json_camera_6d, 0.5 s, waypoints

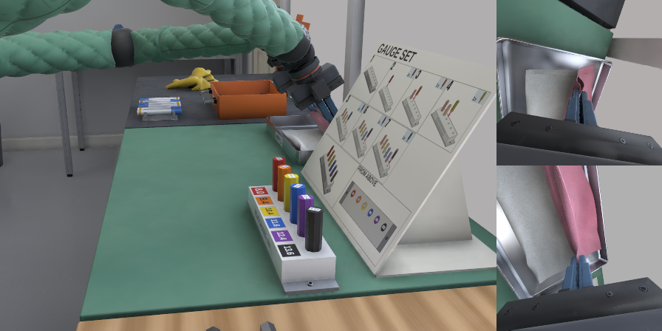R 194 -96 1219, 52 78 34, 84 -55 -3, 3. L 163 -155 1397, 52 78 35, 84 -54 -3, 3. Base. Camera 362, 0 -95 -31
{"right": {"position": [0.194, -0.096, 1.219], "rotation": [-0.168, -0.302, 0.938, 0.836, -0.548, -0.027], "gripper": 0.003}, "left": {"position": [0.163, -0.155, 1.397], "rotation": [-0.170, -0.306, 0.937, 0.839, -0.543, -0.026], "gripper": 0.003}, "base": [0.000, 0.000, 0.000]}

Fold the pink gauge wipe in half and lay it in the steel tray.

{"right": {"position": [0.136, -0.052, 1.221], "rotation": [-0.167, -0.301, 0.939, 0.839, -0.544, -0.025], "gripper": 0.005}, "left": {"position": [0.104, -0.111, 1.402], "rotation": [-0.168, -0.306, 0.937, 0.840, -0.542, -0.026], "gripper": 0.000}, "base": [0.000, 0.000, 0.000]}
